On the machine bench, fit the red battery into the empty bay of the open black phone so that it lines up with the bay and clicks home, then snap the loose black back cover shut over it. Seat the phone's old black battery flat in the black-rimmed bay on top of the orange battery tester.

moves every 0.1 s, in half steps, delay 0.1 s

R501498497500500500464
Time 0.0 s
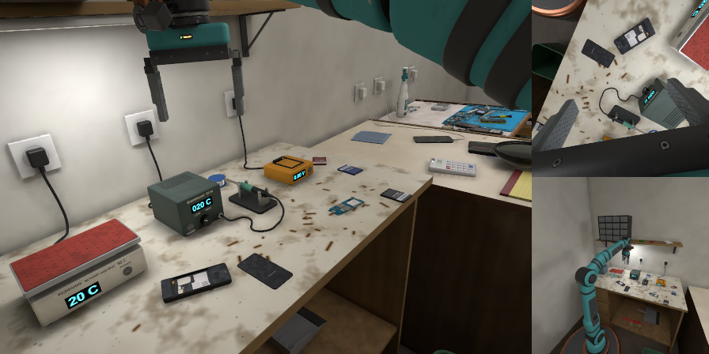C524 R475529380500600500400500498109

R508508510
R518522529
R531542557500502500500
R543560580
R550570594500504500500
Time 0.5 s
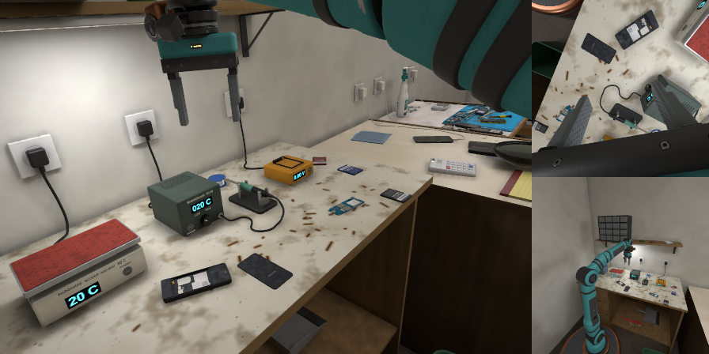C524 R480537390500600500400500499074

R555574601
R556574603502504499500
R554570603
R555570605502504499500
R555568605
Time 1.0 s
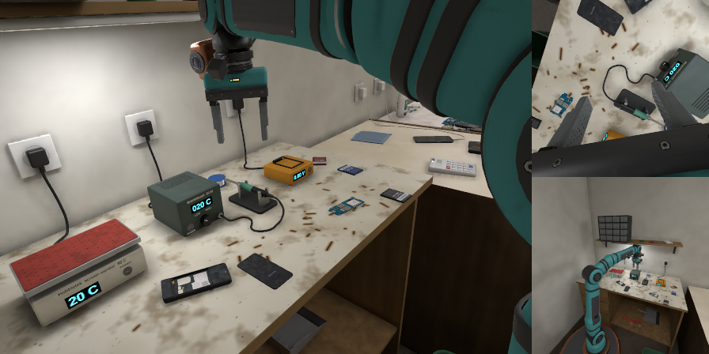C524 R489551410500600500400500501074

R555568607500504500500
R557564606
R558562608502504499500
R558560608
R557558611502504499500
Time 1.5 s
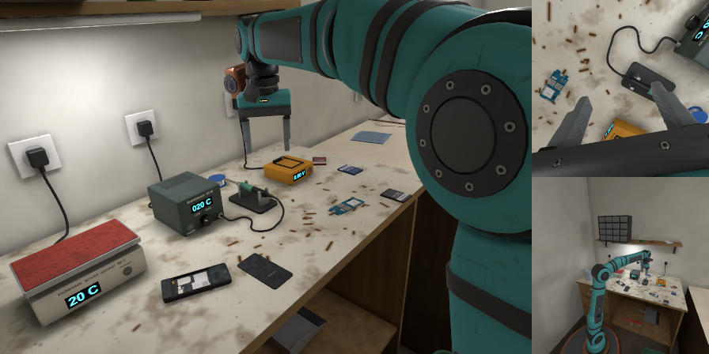C524 R501565433500600500400500504074

R559556610
R558554613
R560552612502502499500
R560548614502504499500
R561546616
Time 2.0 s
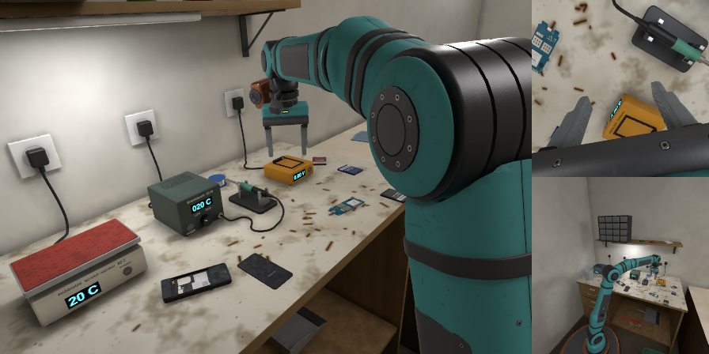C524 R513577457500600500400500506074

R559544616500504500500
R560540618
R560538618500504500500
R563532619
R563528619502504499500
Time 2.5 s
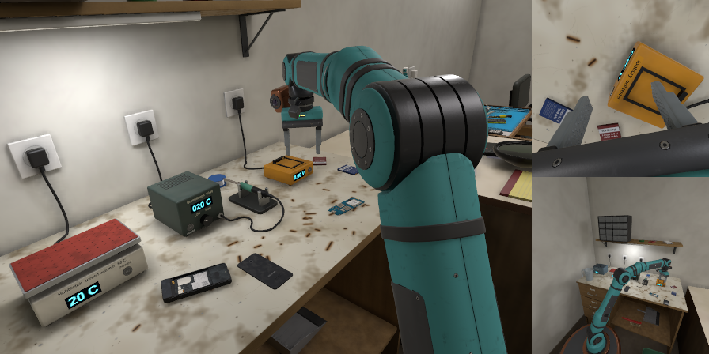C524 R526587485500600499400500509074

R563524619
R558526613502502499500
R554532603502502499500
R543536582
R533538560502502499500
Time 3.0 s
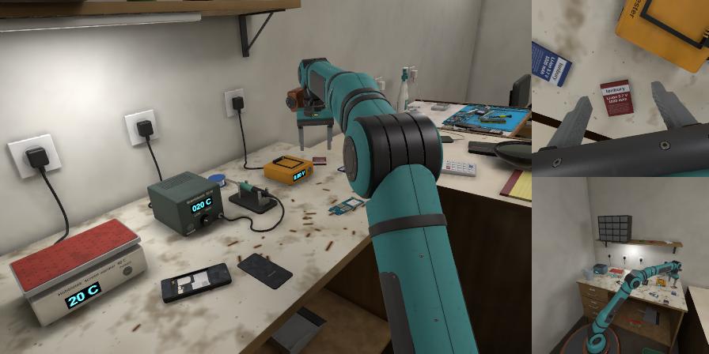C524 R537593506500600500401500510074

R520528535
R510516515
hold
hold
hold
hold
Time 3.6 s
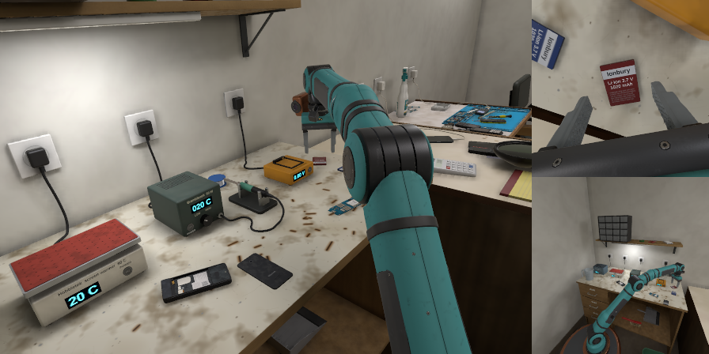C524 R539597510500600500401500511074

hold
R499494498
hold
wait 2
R501502497500502500485
R499520496500504500500
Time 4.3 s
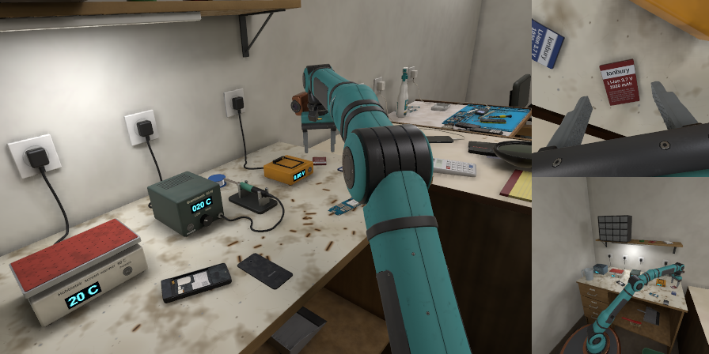C524 R539597510500600500401500511060

R499538496500506500500
R499546496
R501540497
R501524497
hold
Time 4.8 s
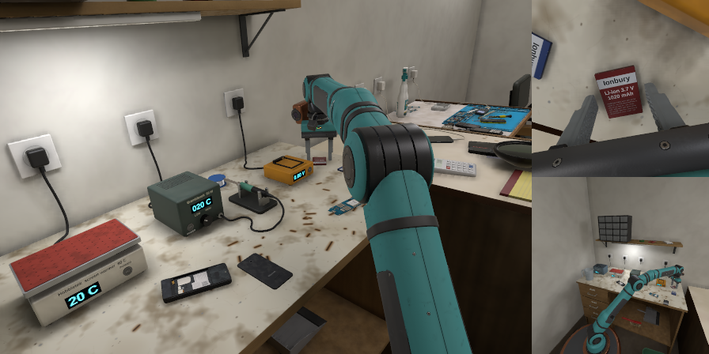C524 R539605510500600500401500514059

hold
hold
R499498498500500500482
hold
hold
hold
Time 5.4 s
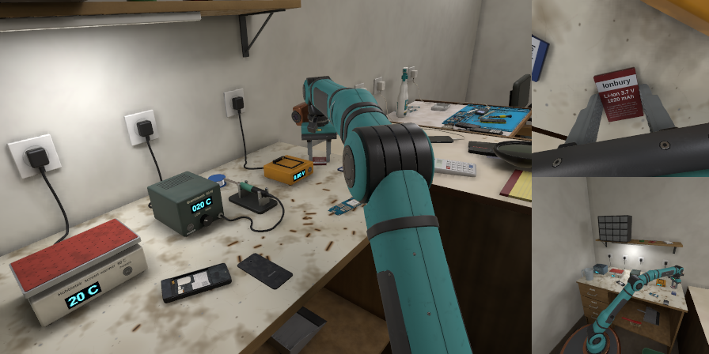C524 R539605510500600500401500514045

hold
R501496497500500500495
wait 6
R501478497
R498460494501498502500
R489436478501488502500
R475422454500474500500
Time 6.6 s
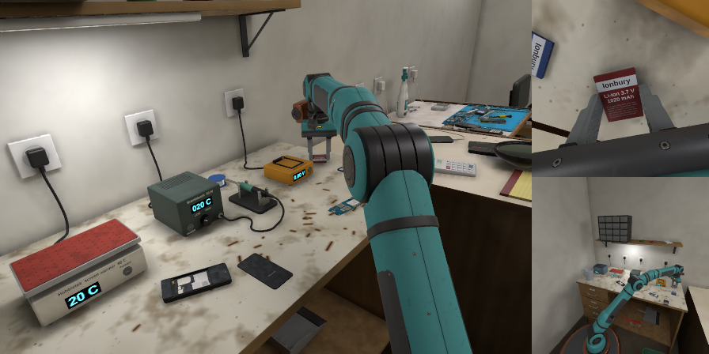C524 R538599509500600500401500510046

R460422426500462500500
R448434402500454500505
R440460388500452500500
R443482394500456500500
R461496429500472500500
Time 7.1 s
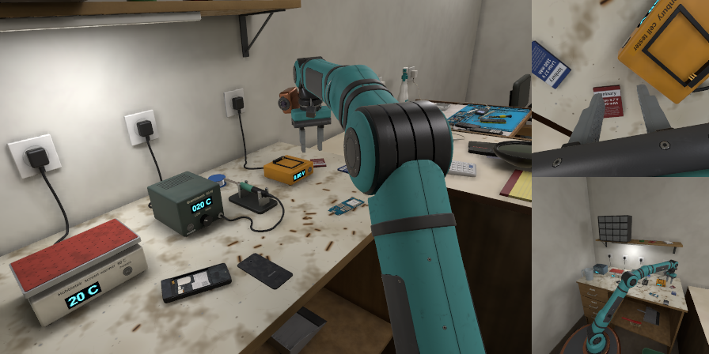C524 R528589491500600501402500481041

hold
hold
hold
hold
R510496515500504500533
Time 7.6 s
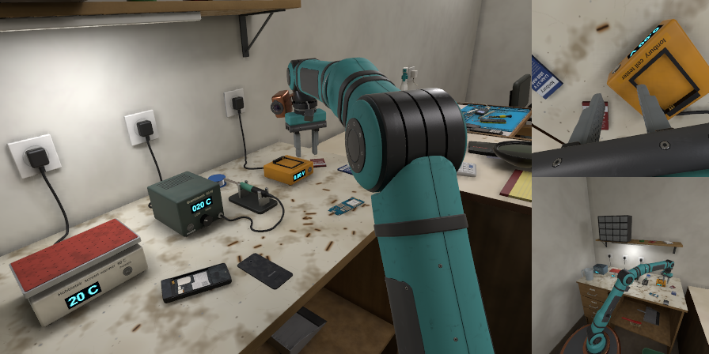C524 R526589487500600500403500476041

R522496534500510500500
R537498561500516500500
R547502576500522500500
R548522578500524500500
R544546568500524500500
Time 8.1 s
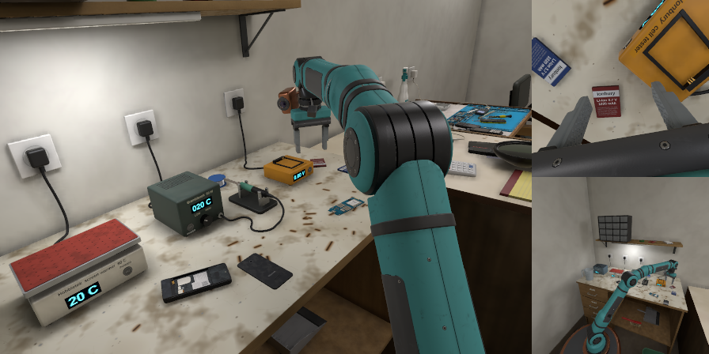C524 R533590499500600500401500487074

R531554550500520500500
R521544532500514500500
R513524516
R507510506502504499500
hold
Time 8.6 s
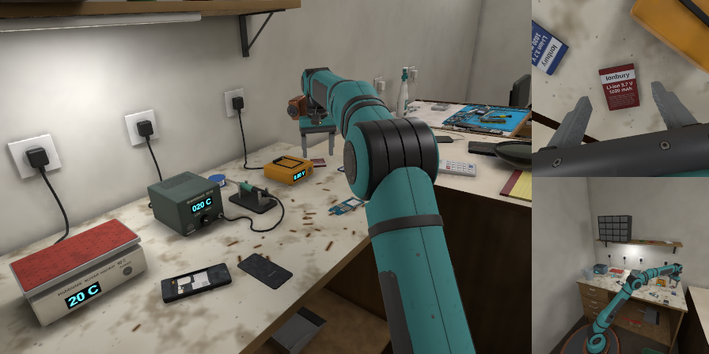C524 R537599506500600500400500497074

hold
hold
R500510500500502500485
R498524501500506500500
R498532501
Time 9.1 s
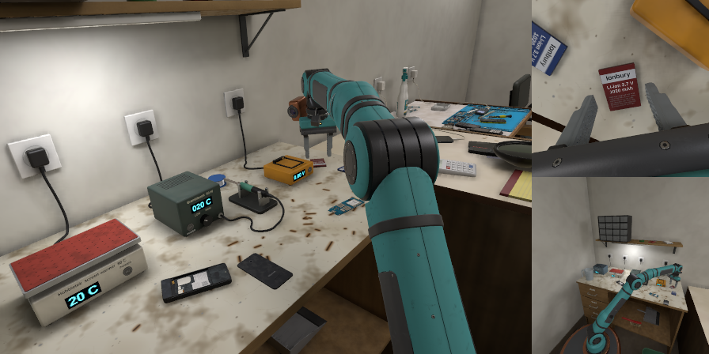C524 R537600506500600500400500498059

R500530500
R501518497
R501508497
hold
hold
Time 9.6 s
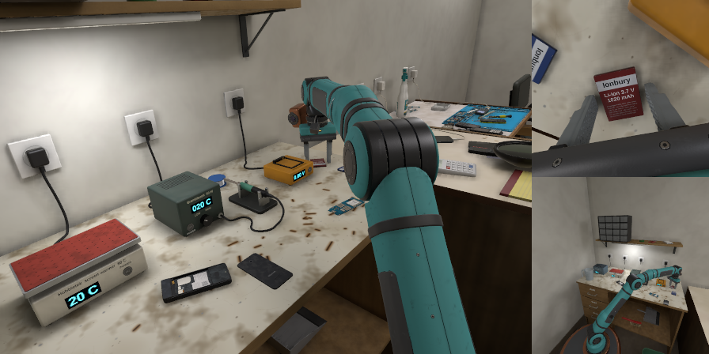C524 R537605507500600500400500500059

R499498498500500500482
hold
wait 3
R502498499501500502495
hold
hold
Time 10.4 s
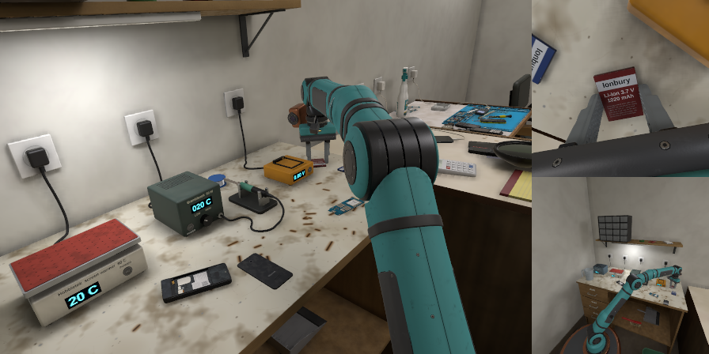C524 R537605507500600500400500500045

R499498498500500500500
hold
hold
R501480497
R500460496500498500500
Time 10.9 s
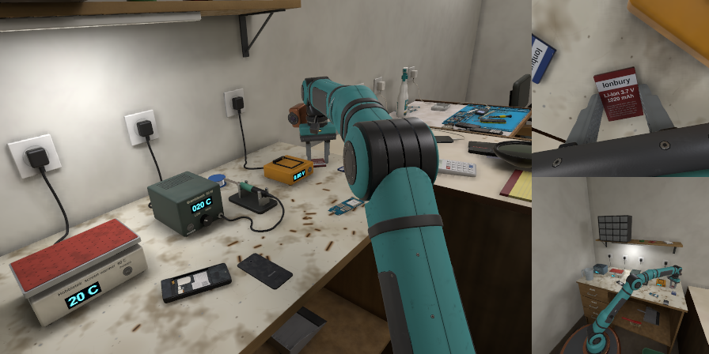C524 R537604507500600500400500500045

R493432481500488500500
R481418462500476500500
R463420435500464500500
R451436410500458500500
R439466391500454500500
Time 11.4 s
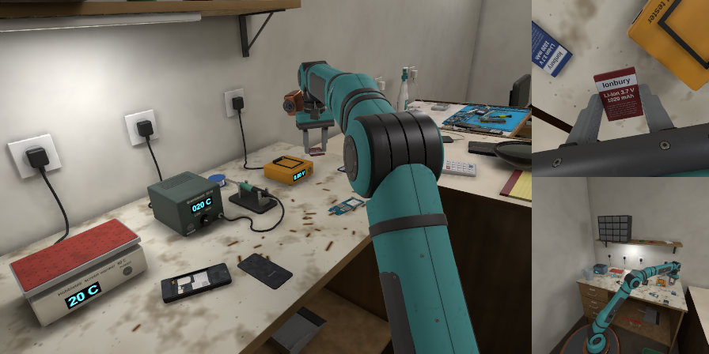C524 R532591498500600500402500483045

R433486380500452500500
R432498378500454500500
R432500377500454500500
R433498376498454501500
R433498374499454503500
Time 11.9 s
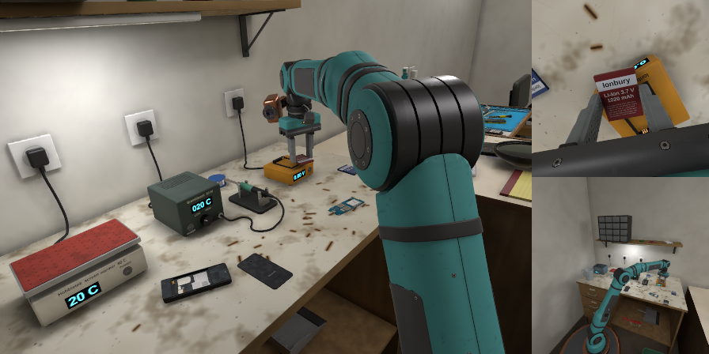C524 R518589473501600500413501450045

R433496374499454503500
R433498374500454500500
R431496375500454500500
R432498377500452500500
R432496377498452501500
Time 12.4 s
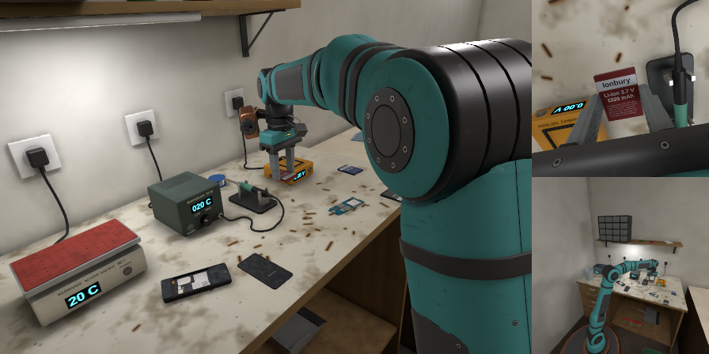C524 R504589447500600501435501424045

R433498376498454501500
R433496376498454501500
R433496376498454501500
R433496376498454501500
R433498376498454501500
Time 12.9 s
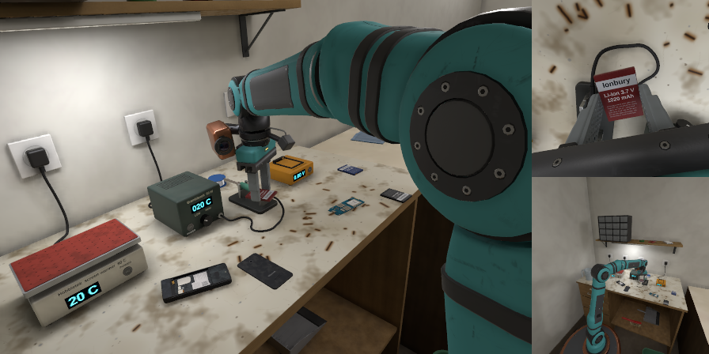C524 R490589421501600500464501407045

R433498376499454503500
R433498374499454503500
R433498374499454503500
R433498374500454500500
R432500377500452500500
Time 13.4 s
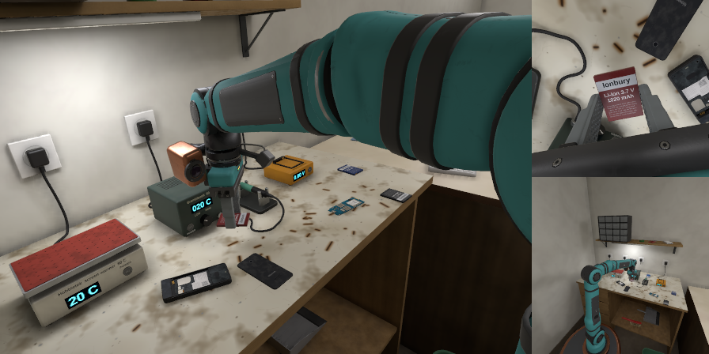C524 R475590395500600501497501400045

R433504380498454501500
R439520391498456501500
R449538404498460501500
R460546427498468501500
R473544448498476501500
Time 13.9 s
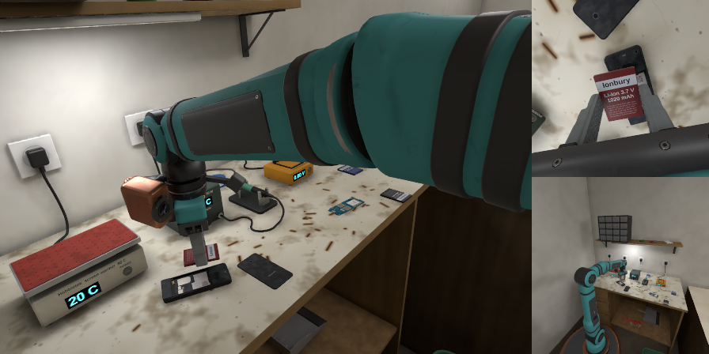C524 R462596372500600500530500405045

R484528472
R495512487
R500500496501498502500
hold
hold
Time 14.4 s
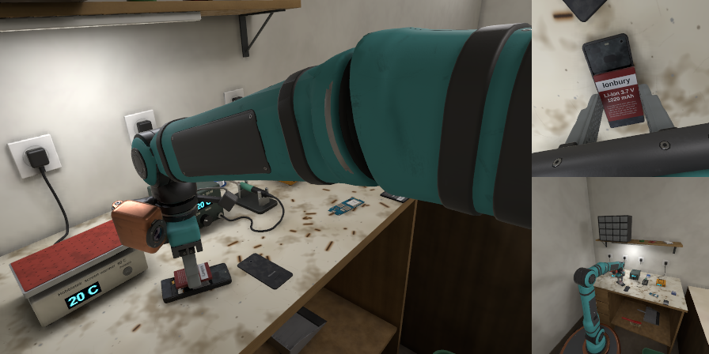C524 R461599370500600500534500406045

hold
R498504501
R496510501
R496514501
R498514501500498500500
R500512500
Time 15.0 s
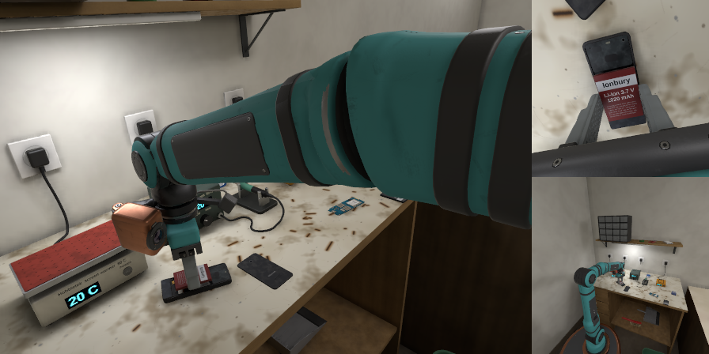C524 R460601370500600500534500406045

R502510499
hold
hold
R501500497
R501498497500500500510
R501498497500500500509
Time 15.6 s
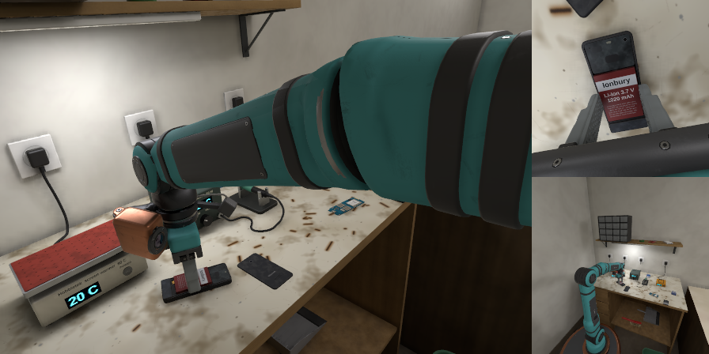C524 R460602370500600500535500406051

hold
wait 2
R502492499
R502486499
R502484499
R503486497
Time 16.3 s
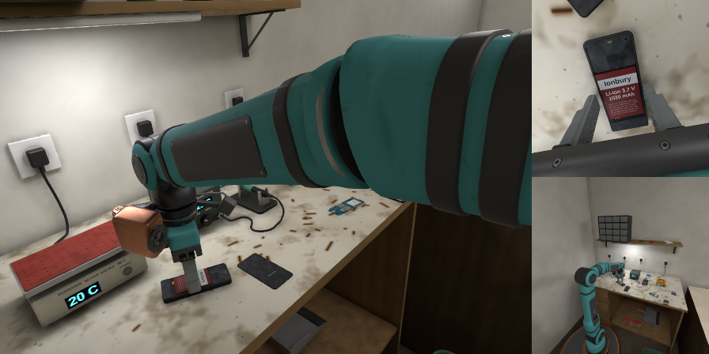C524 R460601370500600500535500406054

hold
R501494497
hold
R502496499500500500472
hold
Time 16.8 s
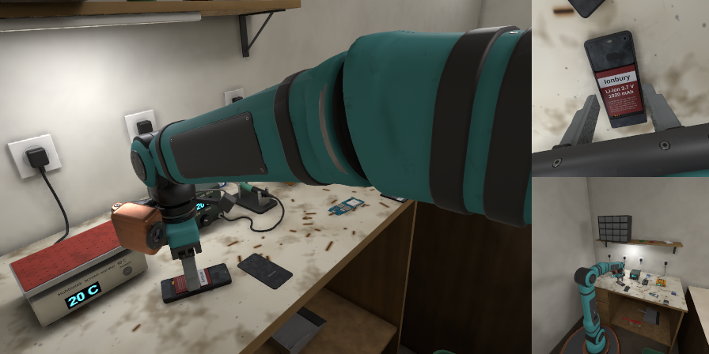C524 R460600370500600500535500406042

hold
hold
R501502497
R501508497
R501514497
R502516499
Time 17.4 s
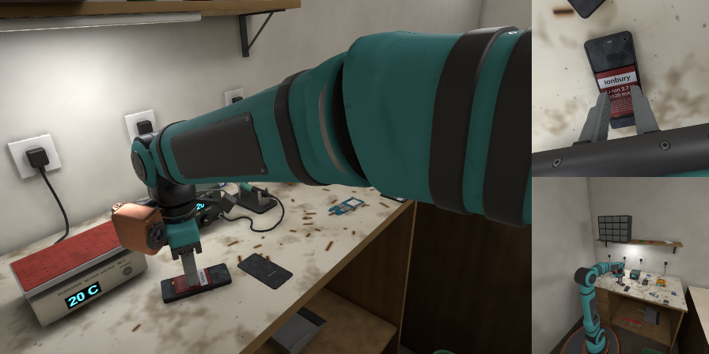C524 R460601370500600500535500406026

R502516499
R502514499
R502516499
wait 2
R502500499
R504484500500504500540
R525472503500524500540
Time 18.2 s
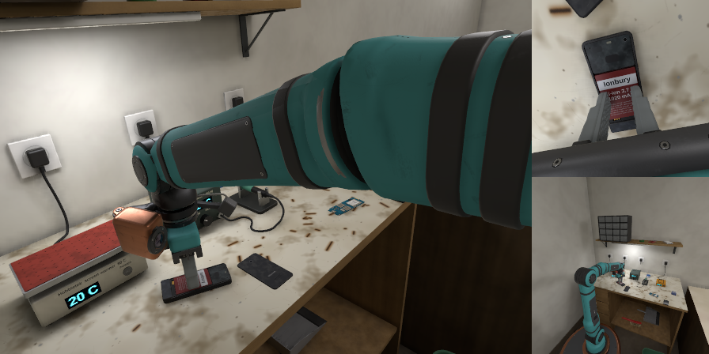C524 R460602370500600500535500406026

R549464509500548500540
R574468514502572499530
R589480518502584499500
R595490518502590499500
R598496519500590500500
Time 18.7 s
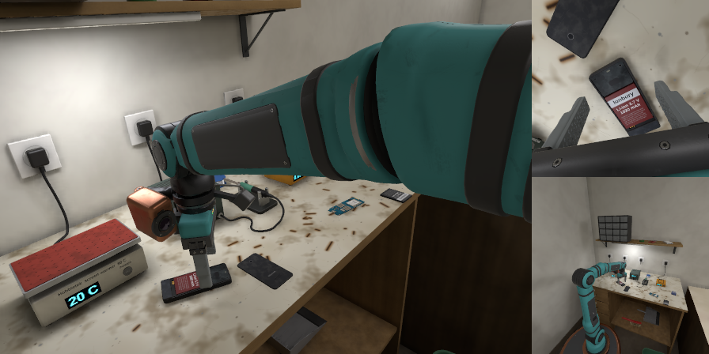C524 R472597373500600500494500400081

R598502519500592500500
R595510518500588500500
R578516516502574499500
R556516510502554499500
R530510505502530499500
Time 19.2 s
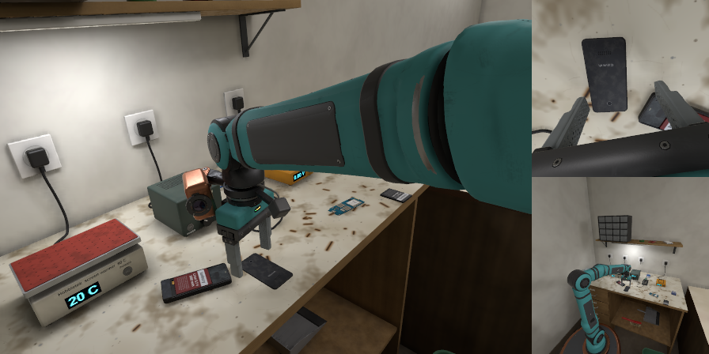C524 R491599377500600500437499422081

R513504501
hold
hold
R502498499500500500500
hold
R499502498500500500485
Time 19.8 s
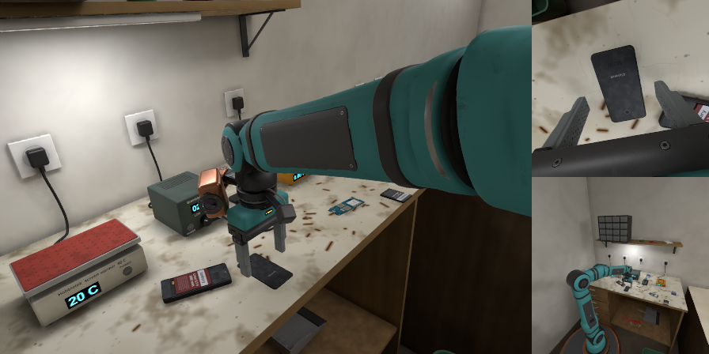C524 R494600378500600500430500428081

R499512496
R499518496
R499518498
R501516497
R501512497
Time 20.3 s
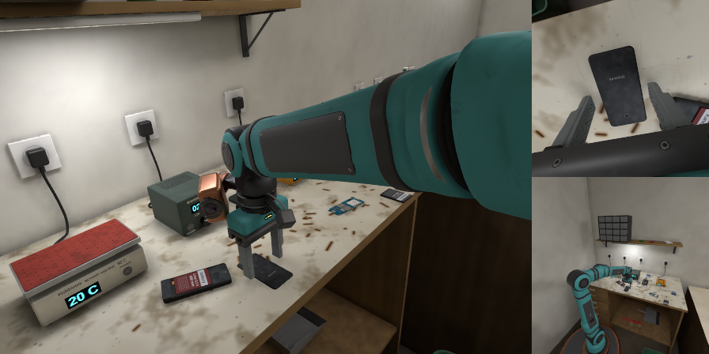C524 R493603378500600500430500428066

R501510497
hold
hold
hold
R501498497500500500484
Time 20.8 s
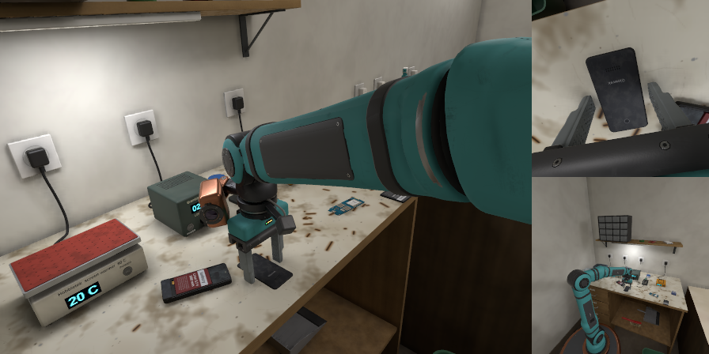C524 R493605378500600500430500428066

hold
hold
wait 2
R500498500500500500497
hold
hold
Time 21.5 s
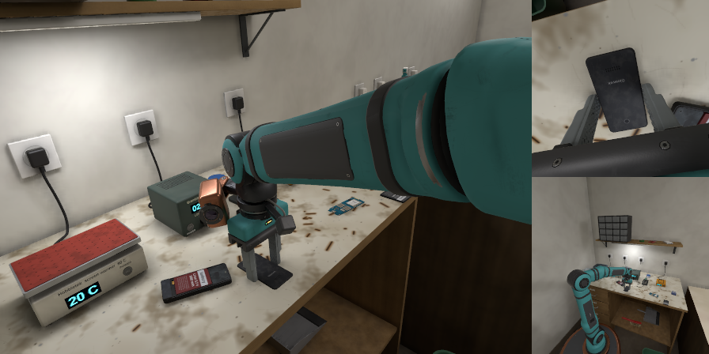C524 R493605378500600500430500428053

hold
R501480497
R501464497500504500500
R491456495500524500500
R480462493500550500500
R468468489500576500500
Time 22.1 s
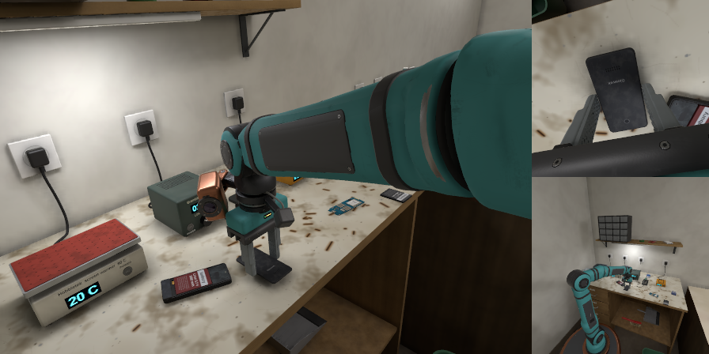C524 R492600377500600500426500433053

R459472488500590500500
R453478484501596502500
R451486485501598502500
R451492485501598502500
R449496486500598500500
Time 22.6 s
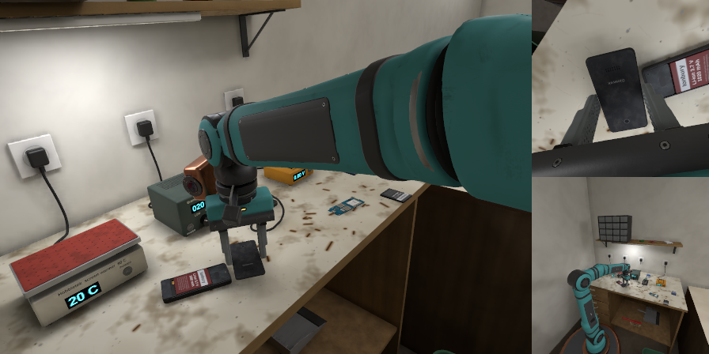C524 R482596375500600500400500500053

R448498484500598500500
R448498484500598500500
R448500484500598500500
R451504485500598500500
R454508486500592500500
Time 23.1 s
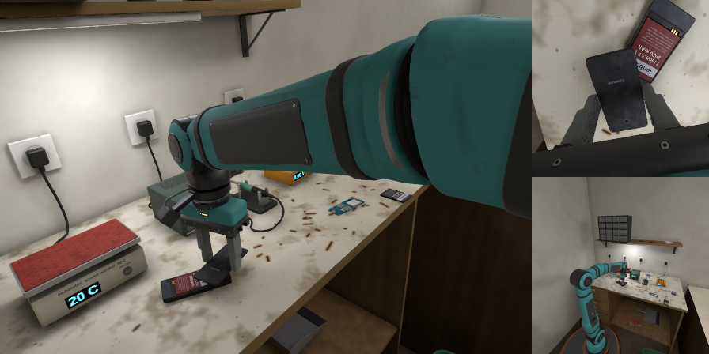C524 R471596372500600500424500565053

R461510488500584500500
R468510489500568500500
R477510492500552500500
R487506494500532500500
hold
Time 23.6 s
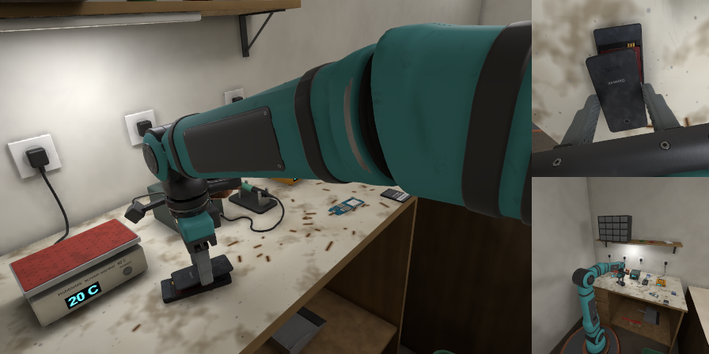C524 R465598370500600500461500592053

hold
R501498497
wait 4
R504498499
hold
hold
hold
R500502504
R499506507
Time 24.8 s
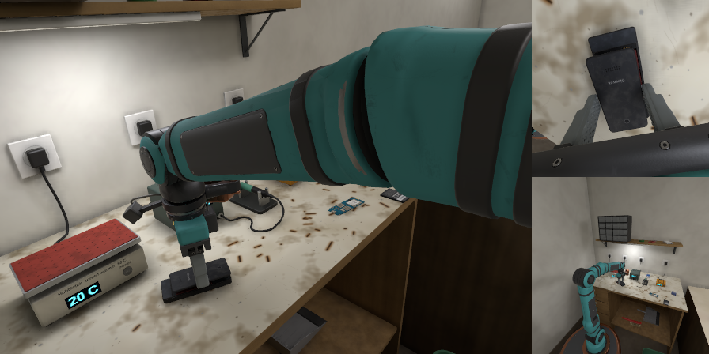C524 R464599370500600500465500594053

R499510507
R500510504
R500510500501502502500
R502510499
hold
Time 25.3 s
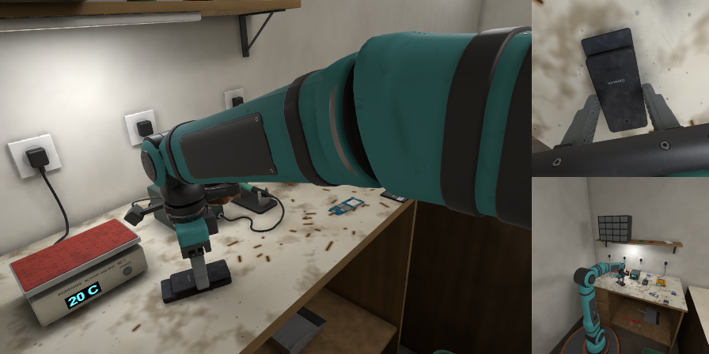C524 R464602371500600500465500594053

hold
hold
hold
R501500497500500500510
R501500497500500500508
hold
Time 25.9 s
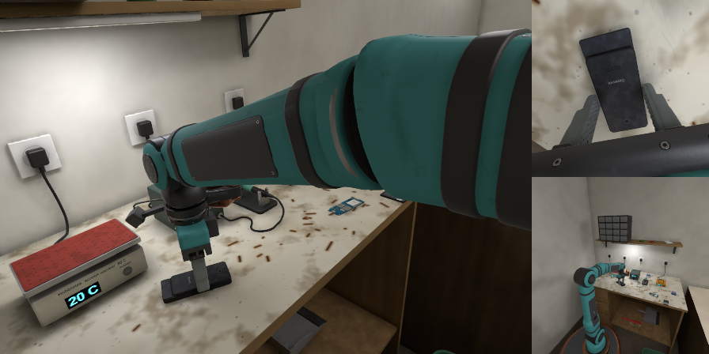C524 R464602371500600500466500594063

hold
R502496499
R502490499
R502484499
R501482497
R501484497
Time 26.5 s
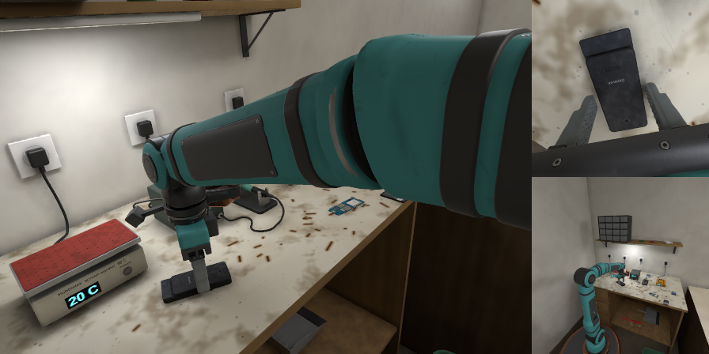C524 R464601371500600500466500594061

hold
hold
hold
R502496499500500500467
hold
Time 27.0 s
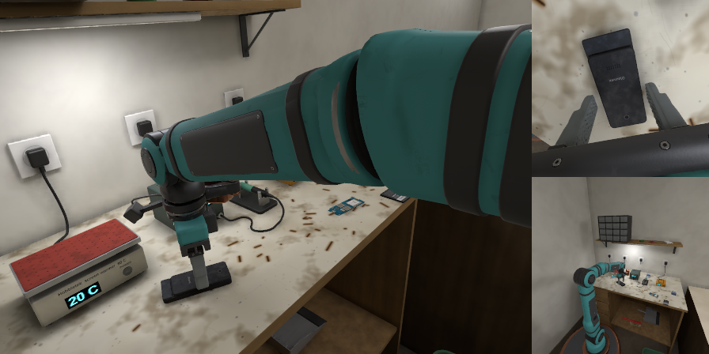C524 R464600371500600500466500594057

hold
hold
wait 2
R503502497
R503508497
R501514497
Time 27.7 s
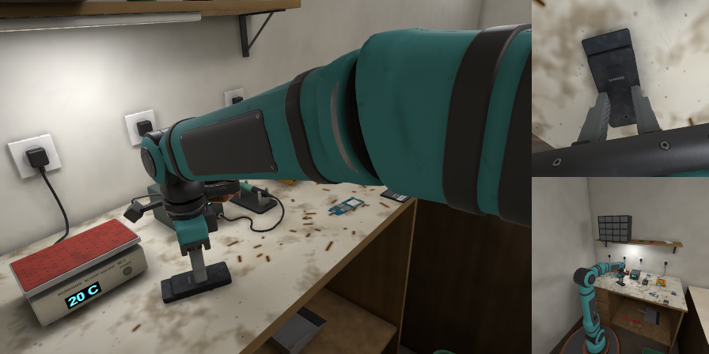C524 R464600371500600500466500594028

R502518499
R502518499
R502520499
R502522499
hold
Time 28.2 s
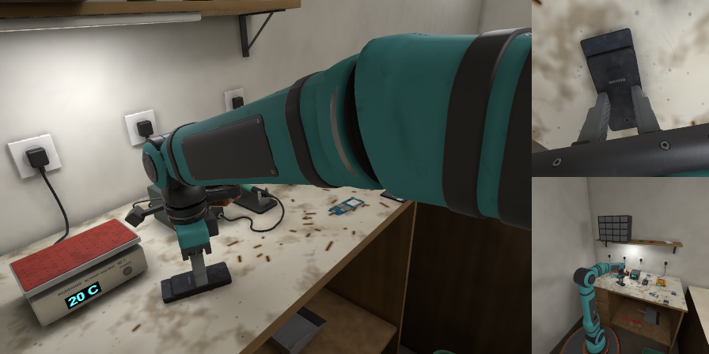C524 R464602371500600500466500594028

hold
R502502499
R505482502500500500540
R524458512500508500540
R549436526502516499540
R579436542502526499521
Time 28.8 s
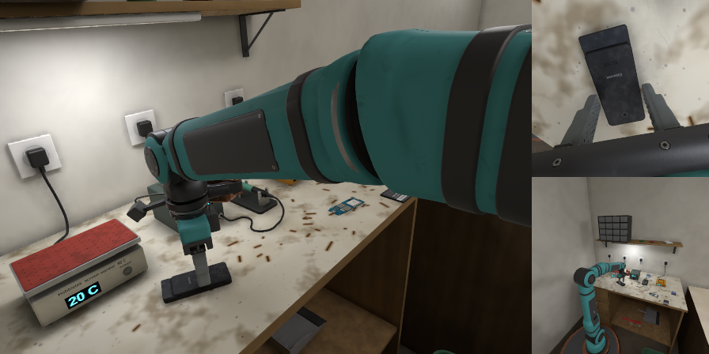C524 R467597373500600500469500595071

R599452555500530500500
R612472565500532500500
R618486569500534500500
R621494570502534499500
R623498572502534499500
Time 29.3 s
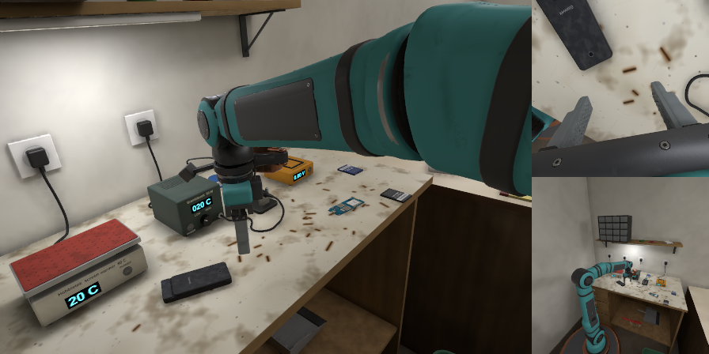C524 R489591387499600500492500600074

R623500572501532497500
R623500572499532498500
R621498572499534498500
R621498572502534499500
R621498572501534497500
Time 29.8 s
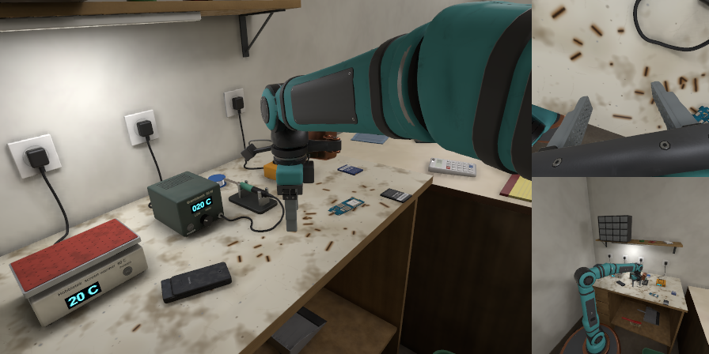C524 R514591402499600500516501599074

R623500572501534497500
R621498572501534497500
R621498572501532497500
R621498572502532499500
R621500572500534500500
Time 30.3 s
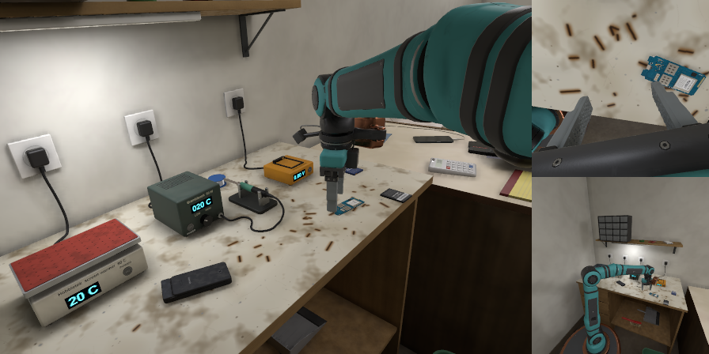C524 R539591417499600500539500592074

R621500572500534500500
R621500570499534498500
R621502570501532497500
R618506569501532497500
R607522563501530497500
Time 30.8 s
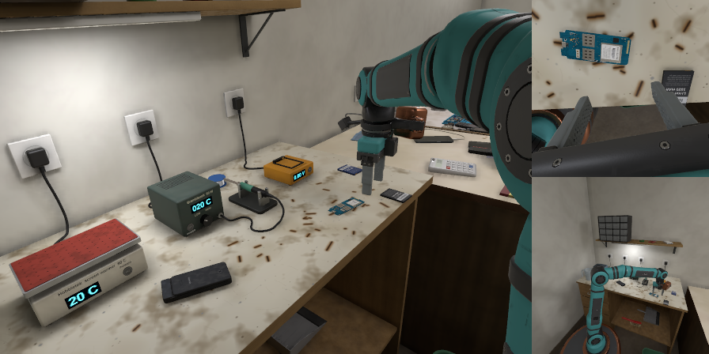C524 R567591434499600500562500579074

R592540554499528498500
R568548540499524498500
R548544528500518500500
R526528516
R513512506502504499500
